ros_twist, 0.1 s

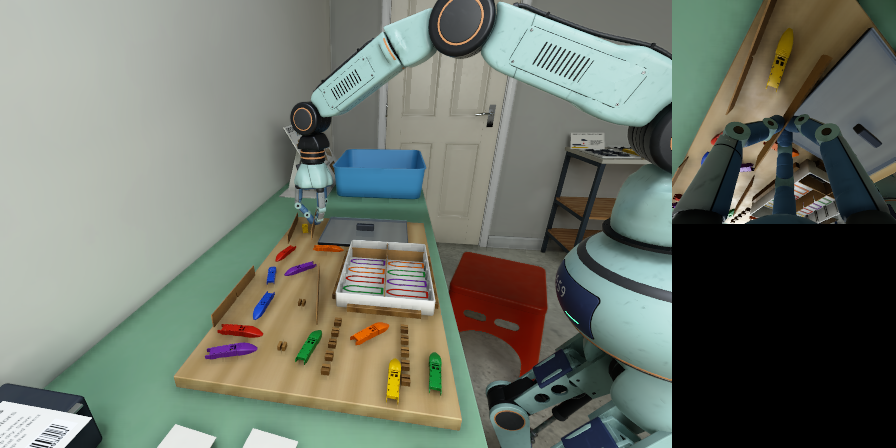R 609 -143 875, 1 0 -100, -98 -18 -1, 0, tips 0 -7 146, 5 4 146, -5 4 146. Base. Camera 378 592 1181, 21 -90 -39, -97 -22 -2

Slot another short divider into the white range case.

twist: {linear: {x: -0.153, y: 0.101, z: 0.063}, angular: {x: 0.00, y: 0.00, z: 1.25}}
gripper: {position: 0.035}
thumb: {thumb_x: 0.000, thumb_y: 0.000, thumb_z: 0.000}
index: {index_x: 0.000, index_y: 0.000, index_z: 0.000}
middle: {middle_x: 0.000, middle_y: 0.000, middle_z: 0.000}
cmd_vel: {linear: {x: 0.000, y: 0.000}, angular: {z: 0.00}}
